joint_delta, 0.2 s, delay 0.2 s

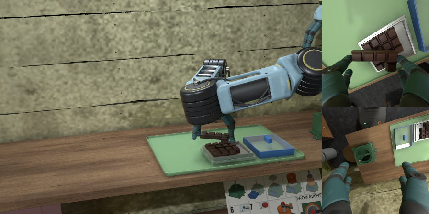R joints 130 -8 -112 48 137 -98 -38, 485 50 343, 0 0 -100, 0 100 0, 112, tips 19 -66 131, 19 66 131, -19 66 131, -19 -66 131. L joints -46 72 46 121 -102 96 -89, 337 443 79, 0 1 -100, -28 -96 -1, 93, tips 19 54 131, 19 -56 131, -19 -62 131, -19 62 131. Torso joints 699. Base. Camera -886 570 535, 96 3 -28, 2 -100 -4

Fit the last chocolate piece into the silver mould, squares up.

Rt500500500r500500500 L508583447537533442136485t500496500i500506501m500500500r500500500 B500500500
